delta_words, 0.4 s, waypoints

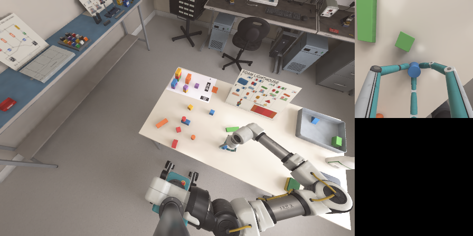R 351 963 203, 0 100 0, -25 0 -97, 30, tips 0 -20 199, 19 11 199, -19 11 199. Camera 988, -1 91 42, 100 1 0

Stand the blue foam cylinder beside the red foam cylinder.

R left 9 up 25 away 7 ccw 1 close 15t500505499i494497499m506497498
